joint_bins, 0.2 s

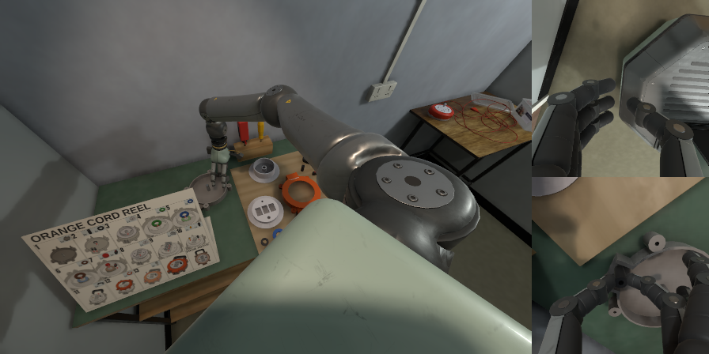R joints 80 31 -107 49 -67 12 -14, 638 -327 858, -2 8 -100, -57 82 8, 9, tips 0 -14 145, 23 78 145, 0 13 146, -23 78 145. L joints 19 25 -128 49 0 -18 -146, 121 284 435, 1 -1 -100, 1 -100 1, 13, tips 0 17 145, 23 -15 147, 0 -15 147, -23 -15 147. Torso joints 818. Base. Head -46 52. Camera 107 -54 1538, 43 -44 -79, -72 -70 0

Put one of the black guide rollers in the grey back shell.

126 126 127 124 129 129 127 0 128 128 128 128 128 128 128 128 128 128 128 128 128 128 128 128 128 128 128 28 128 128 128 128 128 128 128 128 128 128 128 128 128 128 128 128 128 128
